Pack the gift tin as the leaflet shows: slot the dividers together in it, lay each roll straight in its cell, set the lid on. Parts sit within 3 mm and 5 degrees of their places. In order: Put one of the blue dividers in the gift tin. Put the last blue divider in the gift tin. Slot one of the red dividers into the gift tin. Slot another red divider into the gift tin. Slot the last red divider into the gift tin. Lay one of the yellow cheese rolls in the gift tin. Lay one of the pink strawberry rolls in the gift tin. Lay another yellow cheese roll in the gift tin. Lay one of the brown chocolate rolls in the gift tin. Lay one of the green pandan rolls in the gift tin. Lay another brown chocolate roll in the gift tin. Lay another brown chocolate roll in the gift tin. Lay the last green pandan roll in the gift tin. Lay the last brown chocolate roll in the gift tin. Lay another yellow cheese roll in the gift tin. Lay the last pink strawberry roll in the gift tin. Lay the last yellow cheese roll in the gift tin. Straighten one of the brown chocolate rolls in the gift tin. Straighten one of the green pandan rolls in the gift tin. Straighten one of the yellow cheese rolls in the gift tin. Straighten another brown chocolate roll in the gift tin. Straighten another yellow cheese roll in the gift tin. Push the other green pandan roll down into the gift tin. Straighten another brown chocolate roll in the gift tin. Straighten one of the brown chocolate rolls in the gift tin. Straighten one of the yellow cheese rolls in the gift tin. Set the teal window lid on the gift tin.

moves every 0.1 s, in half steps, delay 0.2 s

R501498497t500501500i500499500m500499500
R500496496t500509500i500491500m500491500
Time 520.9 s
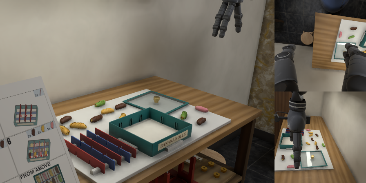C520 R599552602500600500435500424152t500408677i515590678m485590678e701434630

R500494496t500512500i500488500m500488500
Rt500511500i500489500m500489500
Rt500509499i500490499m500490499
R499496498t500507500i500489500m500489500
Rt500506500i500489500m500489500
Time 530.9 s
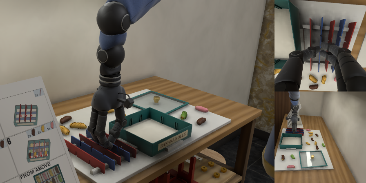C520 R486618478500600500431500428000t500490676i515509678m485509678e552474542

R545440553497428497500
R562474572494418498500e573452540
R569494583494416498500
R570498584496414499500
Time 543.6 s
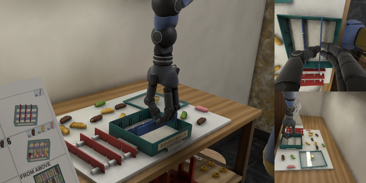C520 R526610502503600496571495430000t500490676i515510678m485510677e592466567

R500512497
R500514497
hold
hold
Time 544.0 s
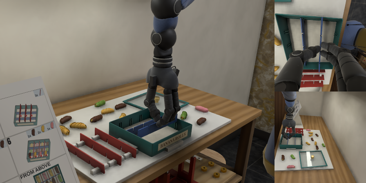C520 R526611502504600496571495430000t500490676i515510678m485510677e591468567

hold
hold
R500506497
R500514497
R500518497e499514504
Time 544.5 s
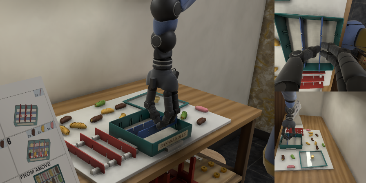C520 R526612502504600496571495430000t500490676i515510678m485510677e591469567

R500518497500500503500e500512503
R500516497
R501514498
R500508500
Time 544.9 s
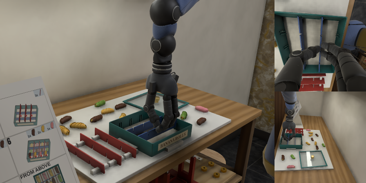C520 R526616502503600496571495430000t500490676i515510678m485510677e590471567

hold
R500498497t500521490
hold
Rt500516493i500487495m500487495
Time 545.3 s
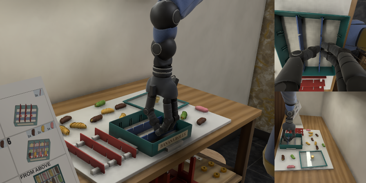C520 R526618502502600496571496430000t500491676i515510678m485510677e589472567

Rt500505497i500495498m500496498
Rt500499500i500501500m500501500
Rt500498500i500502500m500502500
Rt500497500i500503500m500503500
Rt500496500i500504500m500504500
Rt500494500i500505500m500505500
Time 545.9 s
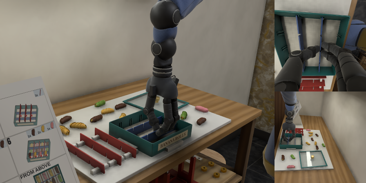C520 R526618502502600496571496430001t500488677i515512678m485512678e589472567

Rm500503500
Ri500502500
Rt500499500
hold
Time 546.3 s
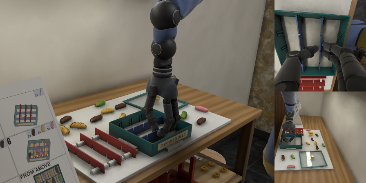C520 R526619502502600496571496430012t500482677i515516678m485516678e589473567

hold
R500486497
R500474497
R501460498
R498452496501504498500
R482458488503526497500
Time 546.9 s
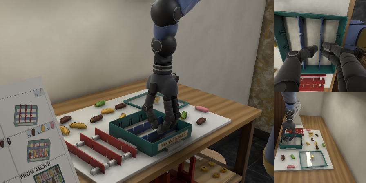C520 R526615502502600496571496430012t500482677i515516678m485516678e590471567

R461472478504550495500e463490479
R446486474507566495500e443502471
R437490469509574495500e433512468
R439494467511578496500e432518467
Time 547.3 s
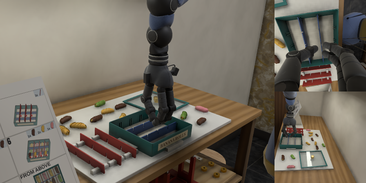C520 R521608499504600498552496415012t500482677i515516678m485516678e588467565

R439496467511578499500e434520466
R439498467513578500500e434522464
R439498467513576500500e432520457
R437500466514578501500e432520454
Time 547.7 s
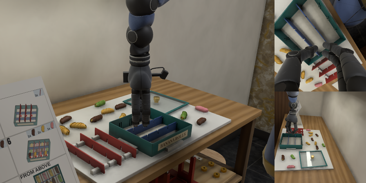C520 R508608493506600502499502400012t500482677i515516678m485516678e573469558

R440502466514576501500e433520452
R447508469514566501500e432496441
R455512476513554503500e442490444
R473508485509532502500e466496466
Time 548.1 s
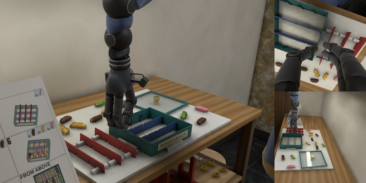C520 R495608486509599507446511416012t500482677i515516678m485516678e559473548

R492502494
hold
hold
R500514497
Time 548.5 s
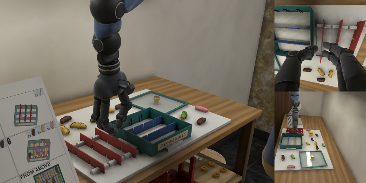C520 R490610484510599511431515429012t500482677i515516678m485516678e551471540

R498530496
R498534496
R498526499
R501520498
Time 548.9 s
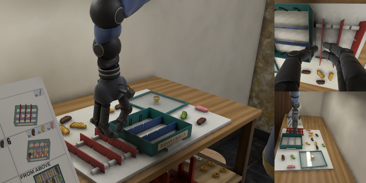C520 R490614484510599510431515429012t500482677i515516678m485516678e550473540

R503514497t500505500i500496500m500497500
R501510496i500495500m500496500
R500506497t500505500m500496500
R500504497t500505500i500495500m500496500
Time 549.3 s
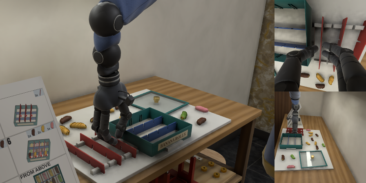C520 R490618484510599510431515429009t500484677i515515678m485515678e549477540

R500502497t500505500i500495500m500496500
R500502497t500501500i500499500m500496500
Rt500504498i500497499m500498499
Rt500512494i500491496m500492497
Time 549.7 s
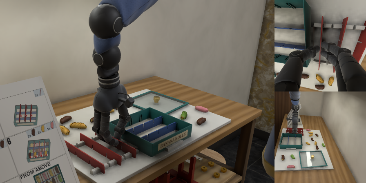C520 R490619484510599511431515429000t500488677i515511679m485511678e549478540

Rt500521490i500485493m500487494
Rt500522488i500483492m500485493
Rt500521489i500483492m500484493
R501494498
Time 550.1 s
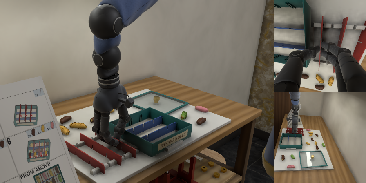C520 R490620484510599510431514429000t500490676i515510678m485510678e549479540

R501472498
R504444501499502502500e518462507
R519420511495512509500e555450537
R542416522491524514500e590450567
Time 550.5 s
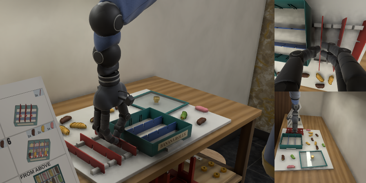C520 R490617484510599510431514429000t500491676i515510678m485510678e549477540

R564444535487528515500e613468583
R575480544487528515500e624494589
R575506544487526513500e620518584
R558518533490518510500
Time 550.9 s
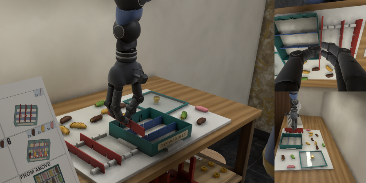C520 R500603490501600503420503440000t500491676i515510678m485510678e565467552

R539520519493510505500
R519512505
R504500501500502500500
hold
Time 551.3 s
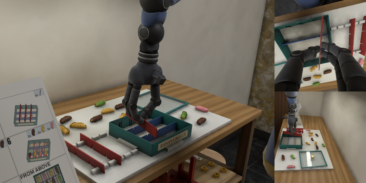C520 R510607496495600497414494450000t500491676i515510678m485510678e585471565

hold
hold
R500502497501500498500
R500508497504500498500
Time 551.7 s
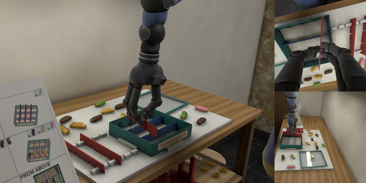C520 R511607497495600497413494450000t500491676i515510678m485510678e586471566

R498512496
R500512497502498501500
R501508496500484500500
R503502497500470500500e500500500
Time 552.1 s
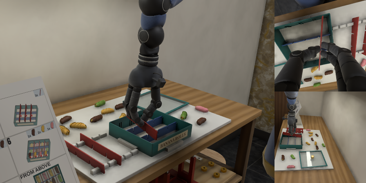C520 R510609497495600499413495450000t500491676i515510678m485510678e584472565

R500498497500462500500
R500498497500464500500
R500500497500478500500
R500498497500492500500
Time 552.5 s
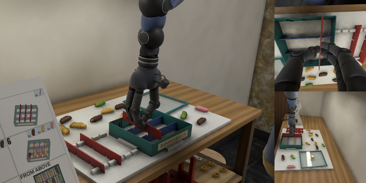C520 R511610497496600498426495433000t500491676i515510678m485510678e584472565

hold
hold
R500502497
R500508497t500519490m500483492
R500512497e494508498
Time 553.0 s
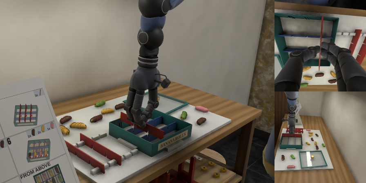C520 R511610497496600497430495428000t500491676i515510678m485510678e584472565

R501514498
R501508498
hold
hold
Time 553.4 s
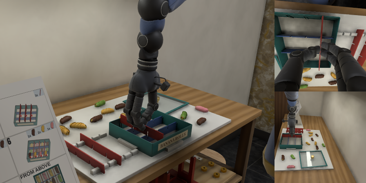C520 R510613497496600497430495428000t500491676i515510678m485510678e583473564

R500504497501500498500
R497510497500500497500
R497516497
R498518499
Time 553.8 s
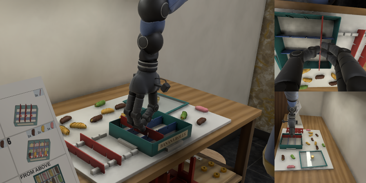C520 R511613497496600497430495428000t500491676i515510678m485510678e582474564

R501518498
R501514498
R500508497
hold
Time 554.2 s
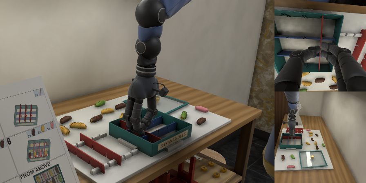C520 R510617497497600497430496428000t500491676i515510678m485510677e581477564

hold
hold
Rt500510496i500491496m500491496
Rt500499500i500499500m500499500
Rt500498500i500501500m500501500
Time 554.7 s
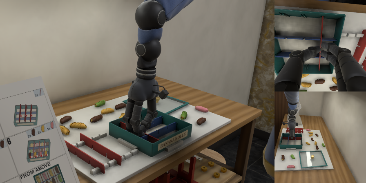C520 R510619497497600497430496428000t500491676i515510678m485510677e581478564

Rt500497500i500503500m500503500
Rt500497500i500504500m500504500
Rt500495500i500505500m500505500
hold
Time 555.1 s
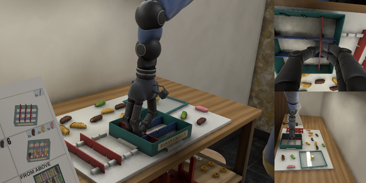C520 R510619497497600497430496428002t500487676i515512678m485512678e581478564

Rm500502500
Rt500498500
hold
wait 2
R501486498
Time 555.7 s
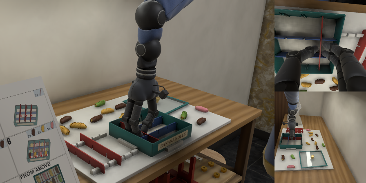C520 R510619497497600497430496428012t500482676i515517678m485516678e581478564

R501474498
R500458497e511470499
R497454495
R480456483
R460468467501500498500
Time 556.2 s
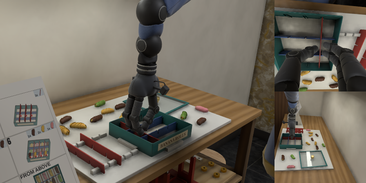C520 R511614497497600497430496428012t500482676i515517678m485516678e582475564

R431482445503500497500e420490449
R408490429504500495500
R399496421
R405502426503500497500e404512425
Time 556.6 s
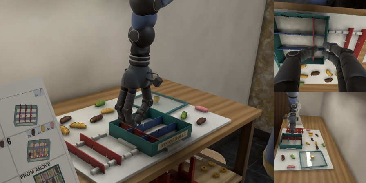C520 R503608491498600498430497428012t500482676i515517678m485516678e574470558

R423508439e421514435
R445512457503500500500e445518454
R474510478
hold
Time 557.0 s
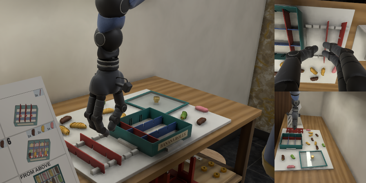C520 R483608476501600499430500428012t500482676i515517678m485516678e553471543

R501498498
hold
hold
hold
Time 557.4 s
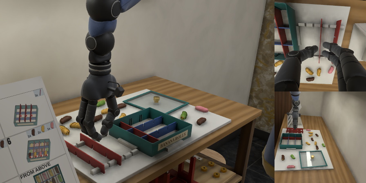C520 R480610474501600500430500428012t500482676i515517678m485516678e550473540

R500514497
R501528498
R501534498
R500528497
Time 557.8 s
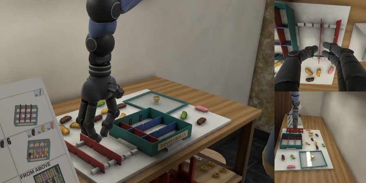C520 R480612473501600500430500428012t500482676i515517678m485516678e550474540

R500520497
R500514497t500504500i500496500m500496500
R500508497i500495500
R500506497t500505500i500495500m500496500
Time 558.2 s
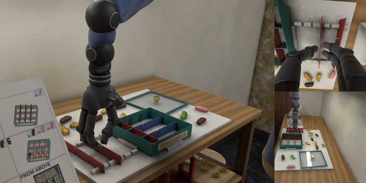C520 R480618474501600500430500428012t500482676i515517678m485516678e548479540

R500504497t500505500i500495500m500495500
R501504496t500504500i500495500m500495500
R500502497t500505500i500495500m500495500
R501502498t500503499i500497499m500498499
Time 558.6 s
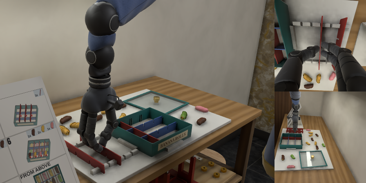C520 R480619473501600500430500428001t500488676i515511678m485511678e548480540

Rt500512494i500491495m500492496
Rt500519490i500485492m500486493
Rt500521489i500483492m500484492
hold
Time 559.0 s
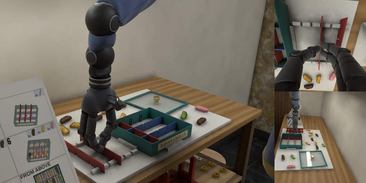C520 R480620474500600500430500428000t500489676i515510678m485510678e548481540

R500494497m500484493e500496500
R500472497e503476497
R503444500
R519422511499504502500
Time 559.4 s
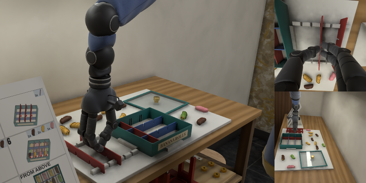C520 R480619473500600500430500428000t500490676i515509678m485509677e548480540

R537416528499510502500
R566442552497516503500e581466562
R586476569497518503500e597486575
R601496578497520503500e611500582
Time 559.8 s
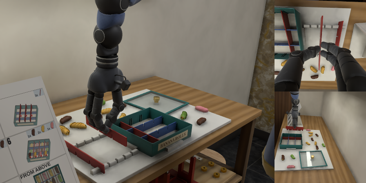C520 R485604478499600499427499432000t500490676i515509678m485510678e555471544

R600500577497520500500e614504576
R598500576497520500500e617508571
R592504571499518502500e615512564
R573514556499512502500e591516547
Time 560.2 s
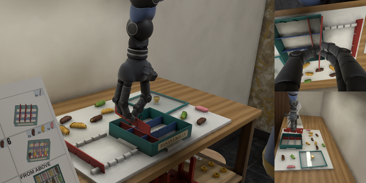C520 R505603494496600498418496443000t500490676i515509678m485510678e577468560

R549522535498508499500
R523516516
hold
hold
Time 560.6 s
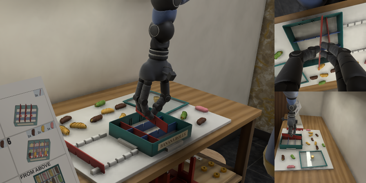C520 R519606505495600496414494450000t500490676i515509678m485510678e596471570

hold
hold
hold
R503500500499500504500
R502504501499502507500
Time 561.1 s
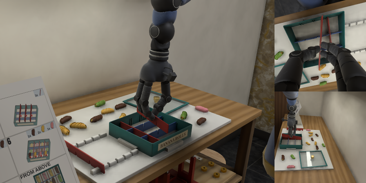C520 R519607505495600497413494450000t500490676i515509678m485510678e597472571

R503508500
R500510497500498503500
R500508497500484500500
R500504497500470500500
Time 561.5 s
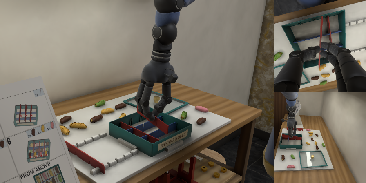C520 R519608506492600496413491451000t500490676i515509678m485510678e600473572

R500500497500462500500
R501500498500464500500e501492498
R500498500500478500500
hold
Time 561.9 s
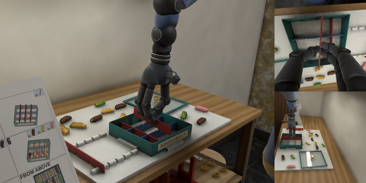C520 R519609506493600495424491436000t500490676i515509678m485510678e600474572

hold
R500498497
hold
R498498496
R498500496501500498500
R498504496
